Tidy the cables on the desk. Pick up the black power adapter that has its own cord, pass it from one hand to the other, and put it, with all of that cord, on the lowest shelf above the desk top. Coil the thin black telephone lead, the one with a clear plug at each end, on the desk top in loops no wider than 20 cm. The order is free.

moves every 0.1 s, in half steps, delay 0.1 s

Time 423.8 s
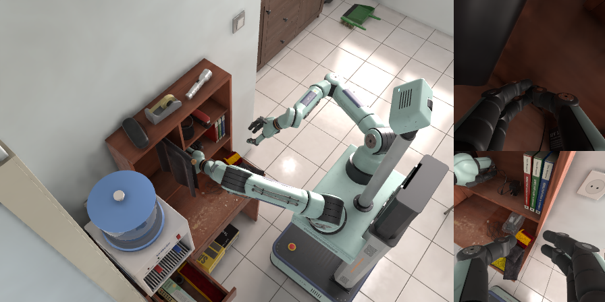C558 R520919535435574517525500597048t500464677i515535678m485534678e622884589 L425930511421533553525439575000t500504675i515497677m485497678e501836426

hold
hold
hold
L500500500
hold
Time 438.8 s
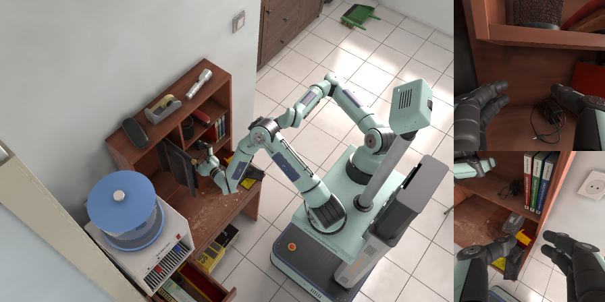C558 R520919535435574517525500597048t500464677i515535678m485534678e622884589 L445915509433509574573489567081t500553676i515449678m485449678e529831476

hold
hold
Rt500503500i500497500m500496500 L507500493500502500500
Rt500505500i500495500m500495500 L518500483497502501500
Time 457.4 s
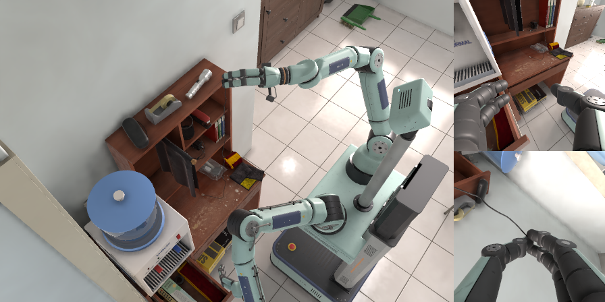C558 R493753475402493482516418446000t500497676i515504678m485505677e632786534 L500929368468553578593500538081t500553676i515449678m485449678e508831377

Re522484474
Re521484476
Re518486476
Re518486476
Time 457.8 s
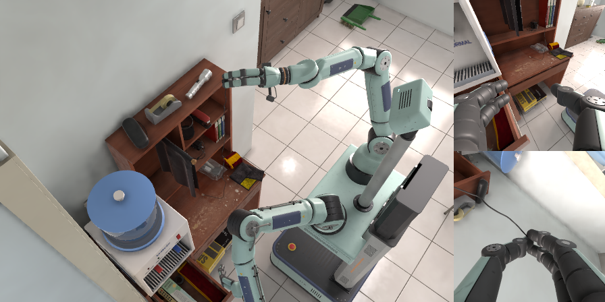C558 R493753475402493482516418446000t500497676i515504678m485505677e636783529 L500929368468553578593500538081t500553676i515449678m485449678e508831377

Re516488477
Re515488478
Re515490478
Re513490477
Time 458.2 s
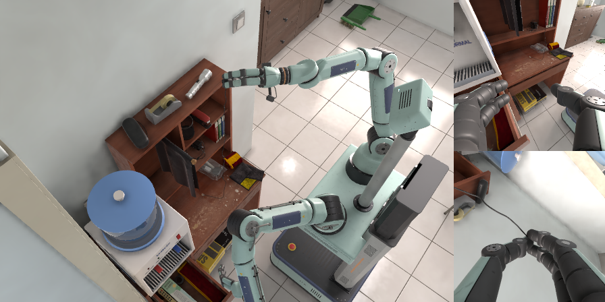C558 R493753475402493482516418446000t500497676i515504678m485505677e640780524 L500929368468553578593500538081t500553676i515449678m485449678e508831377

Re513492477
Re512492479
Re511492481
Re509494480
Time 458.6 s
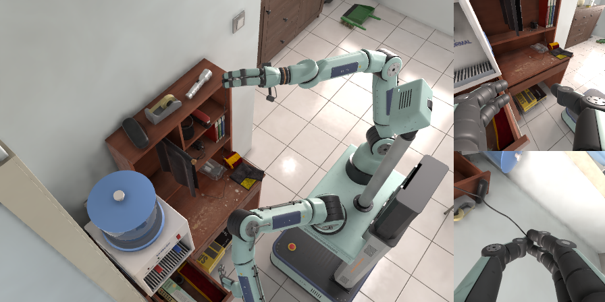C558 R493753475402493482516418446000t500497676i515504678m485505677e642778520 L500929368468553578593500538081t500553676i515449678m485449678e508831377

Re509494480
Re509494480
hold
Re506496487
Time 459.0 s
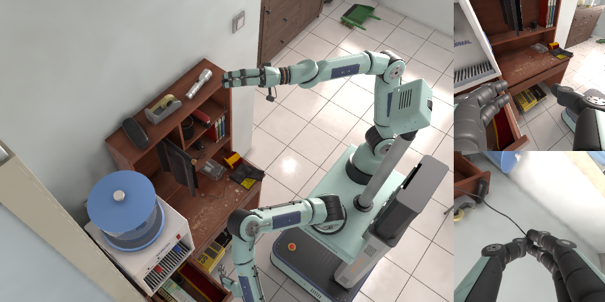C558 R493753475402493482516418446000t500497676i515504678m485505677e644777516 L500929368468553578593500538081t500553676i515449678m485449678e508831377

hold
hold
hold
hold
hold
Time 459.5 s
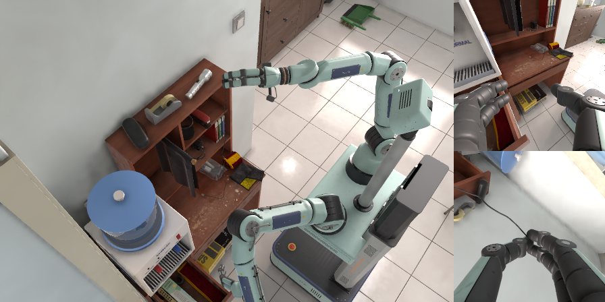C558 R493753475402493482516418446000t500497676i515504678m485505677e644777515 L500929368468553578593500538081t500553676i515449678m485449678e508831377

hold
hold
hold
R496500502505502503500
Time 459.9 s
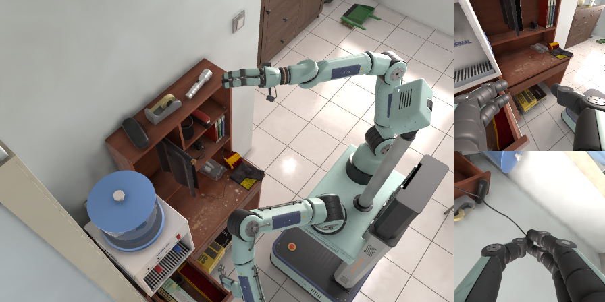C558 R493753475402493482516418446000t500497676i515504678m485505677e644777515 L500929368468553578593500538081t500553676i515449678m485449678e508831377

R488504504511504505500
R466512508519506503500
R442518514527510504500
R428526517532510502500
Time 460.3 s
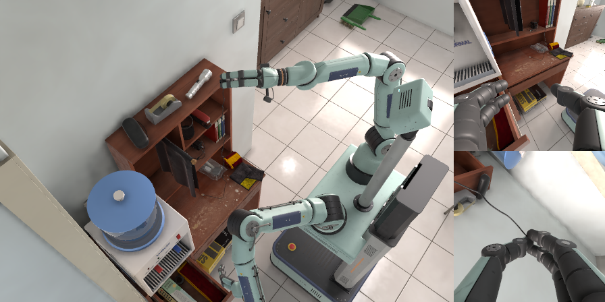C558 R488755477401493485516424437000t500497676i515504678m485505677e638778513 L500929368468553578593500538081t500553676i515449678m485449678e508831377

R427532518535510502500t500511495i500490495
R429538519535510502500t500510495
R428548517533510501500t500512494i500489495m500492497
R431564513531508497500t500511494i500490495m500493497
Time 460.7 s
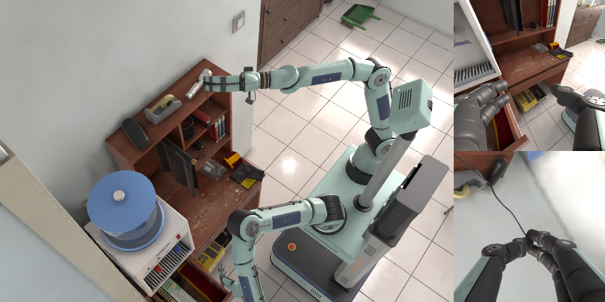C558 R473762481401495490511443419000t500497676i515504678m485505677e625782509 L500929368468553578593500538081t500553676i515449678m485449678e508831377

R439576507527506492500t500512494i500489495m500492497
R458584501522504489500t500511495i500490495m500493497
R473592494516502487500t500510495m500494497
R485598487516500484500e481510499
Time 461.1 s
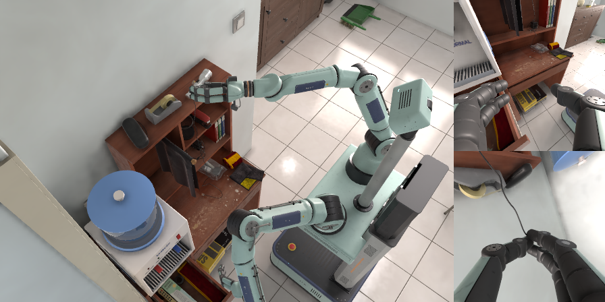C558 R461779481400503493505459409000t500497676i515504678m485505677e617786506 L500929368468553578593500538081t500553676i515449678m485449678e508831377

R493598481514496483500
R504596469517494482500
R515590457521492483500
R524582446525488485500t500511495m500493497
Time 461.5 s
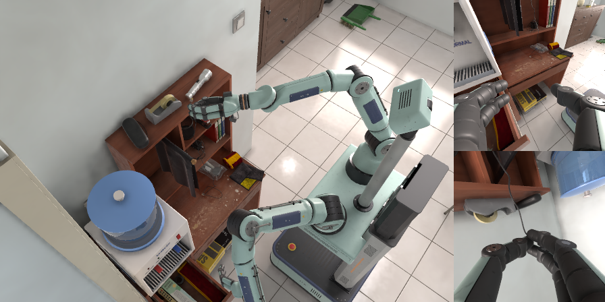C558 R460800476402516491503470405000t500497676i515504678m485505677e615787505 L500929369468553578593500538081t500553676i515449678m485449678e508831377

R526576447525486488500t500510495
R520552463518490491500e506496485
R513530477511494495500e506496480
R508520484507496497500t500512494i500489495m500492497e511494466
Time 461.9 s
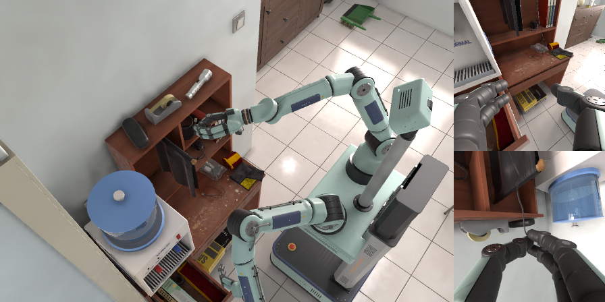C558 R465814467404525487509484402000t500497676i515504678m485505677e616786502 L500929368468553578593500538081t500553676i515449678m485449678e508831377

R509520487507496497500t500510495i500491495m500494497e514492447
R509514487507496497500e518492437
R510512485506496499500e515494442
R509512487506496499500i500490496e514498451
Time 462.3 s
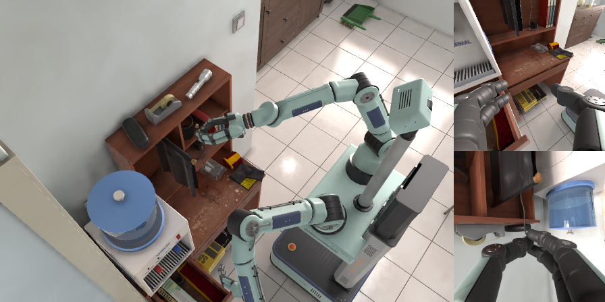C558 R466817464405527485512489401000t500497676i515504678m485505677e619784491 L500929368468553578593500538081t500553676i515449678m485449678e508831377

R510516490507498497500e510500456
R509516487507498497500e509500462
R516526472512492496500e507498483
R526542455522486496500e507496497
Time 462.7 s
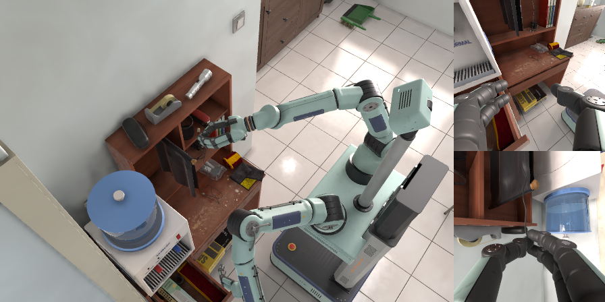C558 R468820461406529484515493401000t500497676i515504678m485505677e621784484 L500929368468553578593500538081t500553676i515449678m485449678e508831377

R527542456522486496500e506496502
R520530467517490497500e504498501
R510514485508494498500m500493497e503500499
hold
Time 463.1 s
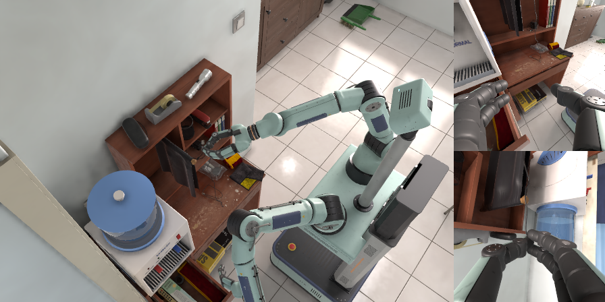C558 R473828452408534480523507403000t500497676i515504678m485505677e622784485 L500929368468553578593500538081t500553676i515449678m485449678e508831377

hold
hold
hold
R500500500
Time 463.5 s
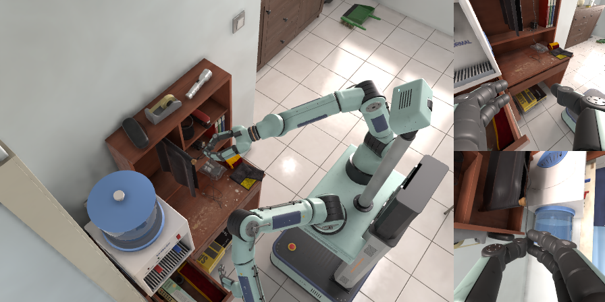C558 R473828452408534480524507403000t500497676i515504678m485505677e622784484 L500929368468553578593500538081t500553676i515449678m485449678e508831377

hold
hold
hold
hold
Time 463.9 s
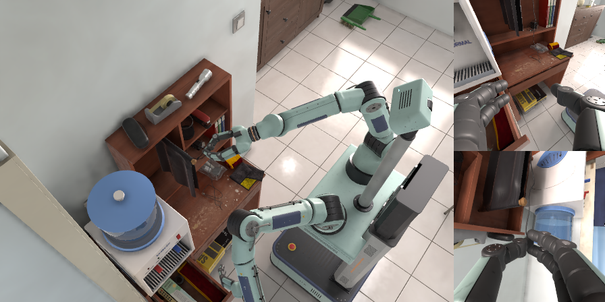C558 R473828452408534480524507403000t500497676i515504678m485505677e622784484 L500929368468553578593500538081t500553676i515449678m485449678e508831377

hold
hold
hold
hold
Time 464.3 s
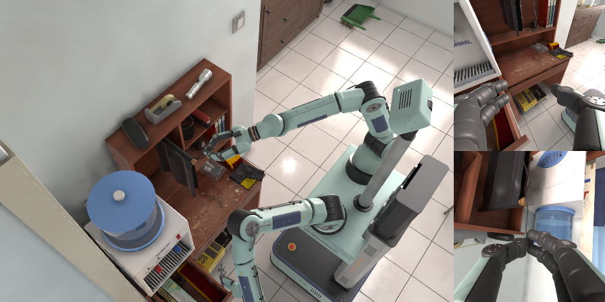C558 R473828452408534480524507403000t500497676i515504678m485505677e622784484 L500929368468553578593500538081t500553676i515449678m485449678e508831377

hold
hold
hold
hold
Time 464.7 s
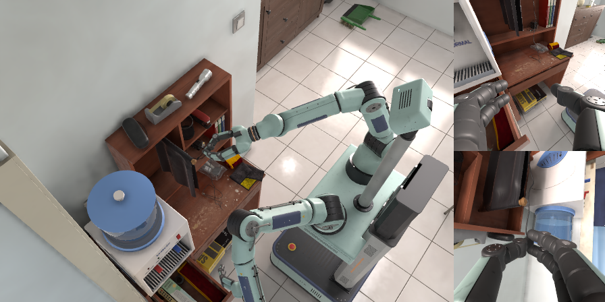C558 R473828452408534480524507403000t500497676i515504678m485505677e622784484 L500929368468553578593500538081t500553676i515449678m485449678e508831377

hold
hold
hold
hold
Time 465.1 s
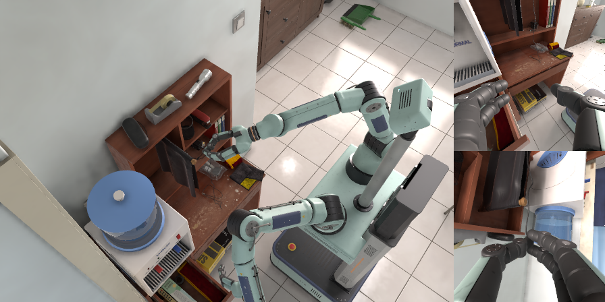C558 R473828452408534480524507403000t500497676i515504678m485505677e622784484 L500929368468553578593500538081t500553676i515449678m485449678e508831377

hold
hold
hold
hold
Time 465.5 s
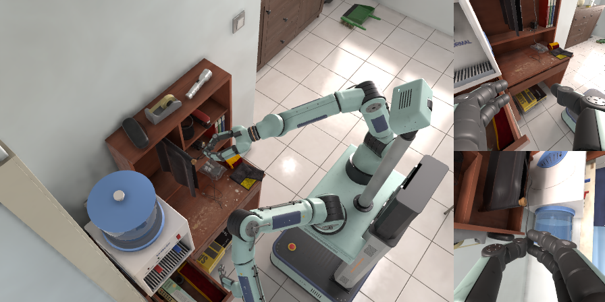C558 R473828452408534480524507403000t500497676i515504678m485505677e622784484 L500929368468553578593500538081t500553676i515449678m485449678e508831377

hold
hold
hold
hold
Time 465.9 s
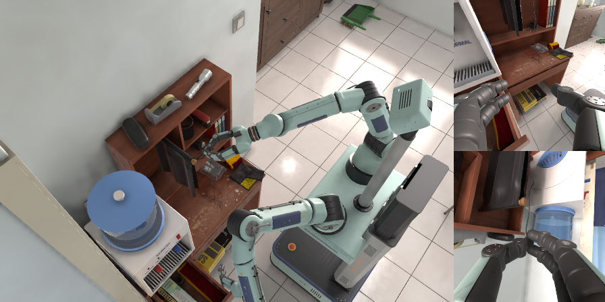C558 R473828452408534480524507403000t500497676i515504678m485505677e622784484 L500929368468553578593500538081t500553676i515449678m485449678e508831377

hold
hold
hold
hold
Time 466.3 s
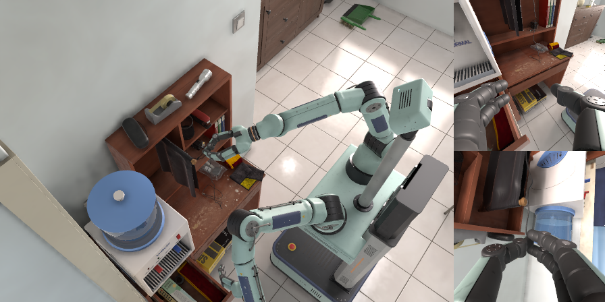C558 R473828452408534480524507403000t500497676i515504678m485505677e622784484 L500929368468553578593500538081t500553676i515449678m485449678e508831377

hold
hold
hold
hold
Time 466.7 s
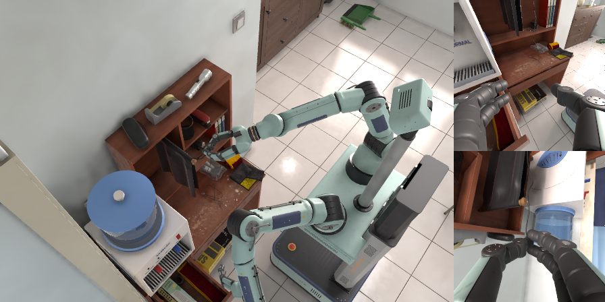C558 R473828452408534480524507403000t500497676i515504678m485505677e622784484 L500929368468553578593500538081t500553676i515449678m485449678e508831377

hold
R511506491503496499500
R525512478508492498500
R547522459516488498500
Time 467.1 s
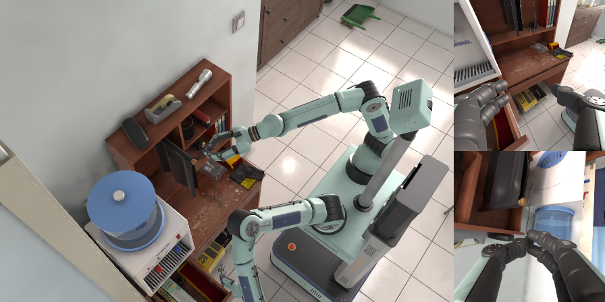C558 R475829450409535478526508404000t500497676i515504678m485505677e623783485 L500929368468553578593500538081t500553676i515449678m485449678e508831377

R566530441521480497500
R578534442526476498500
R580536453528476497500t500511495
R583534467530476499500t500513493i500488494m500491496
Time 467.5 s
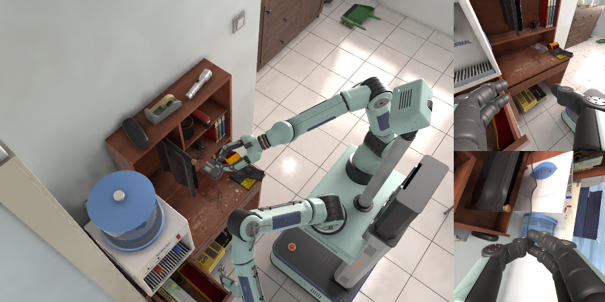C558 R489835439413540472539523411000t500497676i515504678m485505677e631780487 L500929368468553578593500538081t500553676i515449678m485449678e508831377

R584532482529478500500t500515492i500486493m500489495
R584530504531478501500t500517490i500484492m500487494
R581528523531480501500t500520489i500482491m500485493
R576526534532480502500t500522487i500481490m500484492
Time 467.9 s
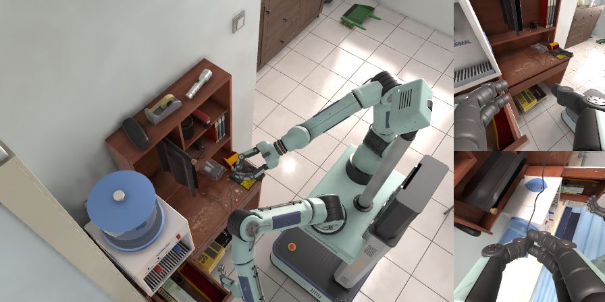C558 R507842437417546468552542426000t500497676i515504678m485505677e642776493 L500929368468553578593500538081t500553676i515449678m485449678e508831377

R570526543532480502500
R561522553531482504500
R551520556533484505500
R540516559533484508500
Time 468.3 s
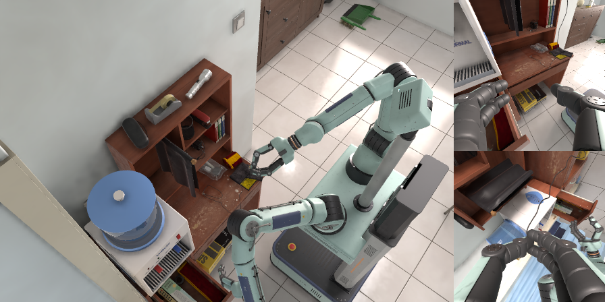C558 R521846446420550467559559445000t500498676i515504678m485505677e653774500 L500929368468553579593500538081t500553676i515449678m485449678e508831377

R531514557533484508500
R520512559533484508500
R513508555533486508500
R507508553532486510500
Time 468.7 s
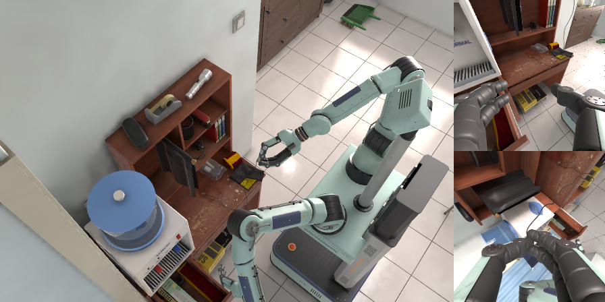C558 R527849459420553471560574469000t500498676i515504678m485505677e659774506 L500929368468553578593500538081t500553676i515449678m485449678e508831377

R504508551532486510500
R497508554533486508500
R495504550535486509500
R492504548535488509500
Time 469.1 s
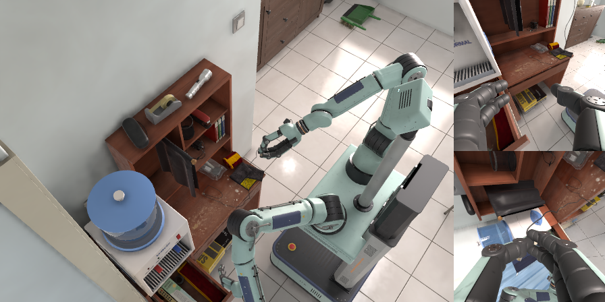C558 R528851470420554475557582495000t500498676i515504678m485505677e661774510 L500929368468553578593500538081t500553676i515449678m485449678e508831377

R490506544533488508500
R487506544533486508500
R484506545534486506500
R482506541534488506500
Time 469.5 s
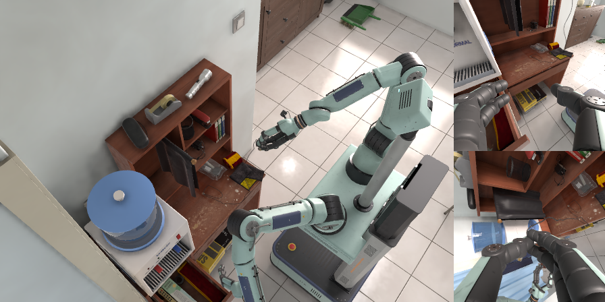C558 R526852479418554480551584521000t500498676i515504678m485505677e660774511 L500929368468553578593500538081t500553676i515449678m485449678e508831377

R480506537534488506500
R478504533534486506500
R478506536534486506500
R478506533533486505500
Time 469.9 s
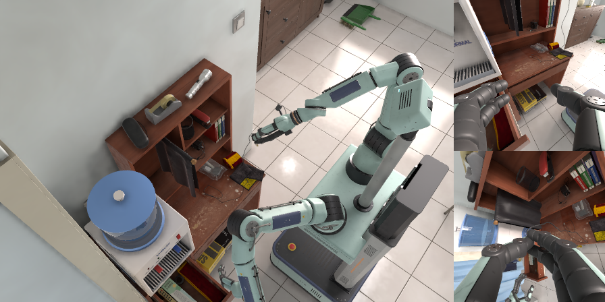C558 R521853487418555486544577547000t500498676i515504678m485505677e656774509 L500929368468553578593500538081t500553676i515449678m485449678e508831377

R477504528534486504500
R474504528534486504500
R472506527534486504500e475502476
R472504524534484504500e474502470
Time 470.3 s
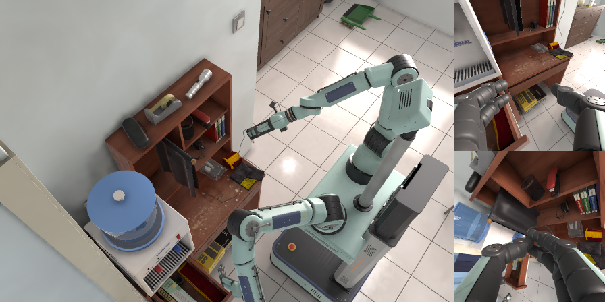C558 R516855494417556491535564568000t500498676i515504678m485505677e651775507 L500929368468553578593500538081t500553676i515449678m485449678e508831377

R472506524537484503500t500519489i500482491m500485493e471502464
R467506528541480504500t500514493i500487494m500490496e466502453
R467506524539482502500t500510495i500490495m500493497e467504449
R469504520535484502500t500513493i500488494m500491496e469506445
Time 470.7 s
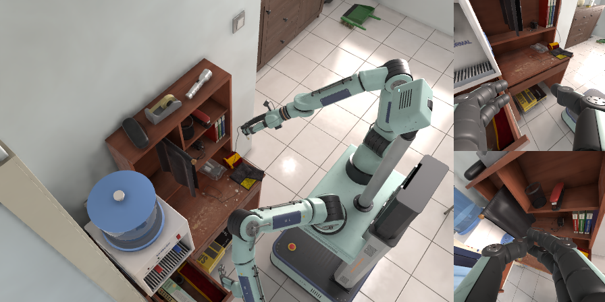C558 R510856499417556495525545586000t500497676i515504678m485505677e645775498 L500929368468553578593500538081t500553676i515449678m485449678e508831377

R472504520533484501500t500510495i500490495m500492497e468510444
R470504519533484501500t500509496i500490496m500493498e466512443
R470504519535484502500e464514442
R469504518534484504500e461518440
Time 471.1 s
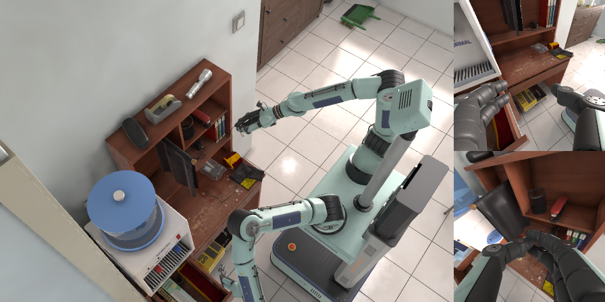C558 R504858503417556499513522597000t500497676i515504678m485505677e637778486 L500929368468553578593500538081t500553676i515449678m485449678e508831377

R469506518532486502500t500511495i500490495m500493497e458524430
R472504517529486500500t500510495e455534414
R477504513527488499500e452544400
R478504511526488501500e449556398
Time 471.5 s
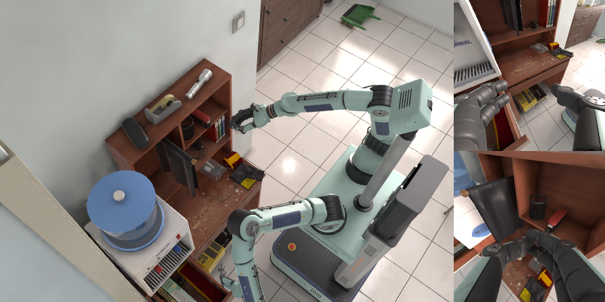C558 R497859507417556502502499600000t500497676i515504679m485505677e628785469 L500929368468553578593500538081t500553676i515449678m485449678e508831377

R478504511526488501500e444566401
R477504513526488501500e442572410
R481502511522490500500e451564433
R487502505514492500500e464548456
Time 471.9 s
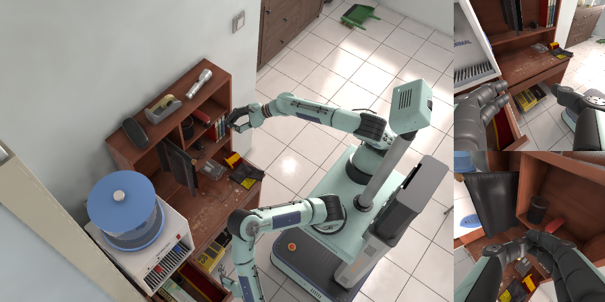C558 R493860509417555505493480598000t500497676i515504679m485505677e616798451 L500929368468553578592500538081t500553676i515449678m485449678e508831377

R493502503507496500500e481528478
hold
hold
hold
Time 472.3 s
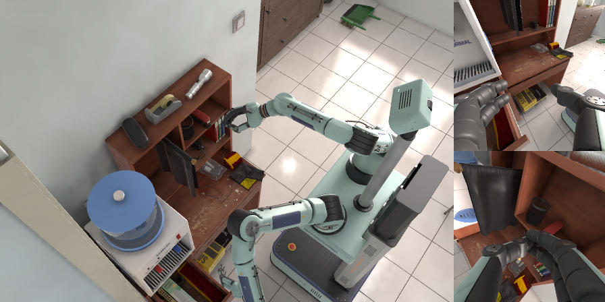C558 R491860510417555506490475596000t500497676i515504679m485505677e614802448 L500929368468553578593500538081t500553676i515449678m485449678e508831377

hold
hold
hold
hold
hold
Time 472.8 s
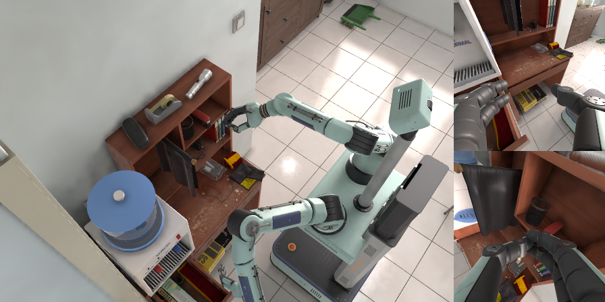C558 R491860510417555506490475596000t500497676i515504679m485505677e614802448 L500929368468553578593500538081t500553676i515449678m485449678e508831377

hold
hold
hold
hold
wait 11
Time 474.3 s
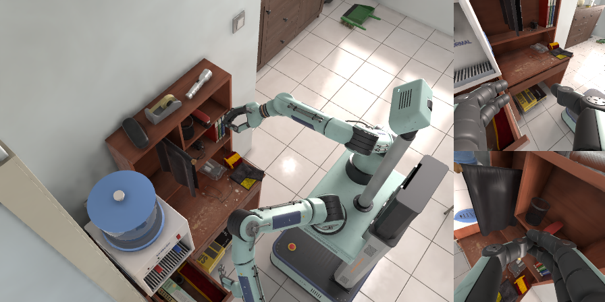C558 R491860510417555506490475596000t500497676i515504679m485505677e614802448 L500929368468553578593500538081t500553676i515449678m485449678e508831377

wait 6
R492498497504500498500
R480498491511500495500
R451500479520500492500
R425500468527500492500
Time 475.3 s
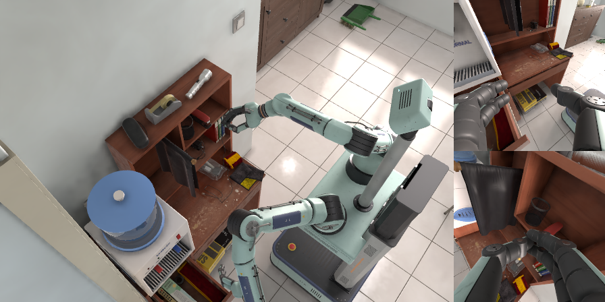C558 R488860508418557509490471595000t500497676i515504679m485505677e611806446 L500929368468553578593500538081t500553676i515449678m485449678e508831377

R408500462531498494500
R404500459529498496500t500512493i500488494m500492496
R405506458525498495500t500515492i500487493m500490495
R411516457519500496500t500517491i500485492m500488494e439580497
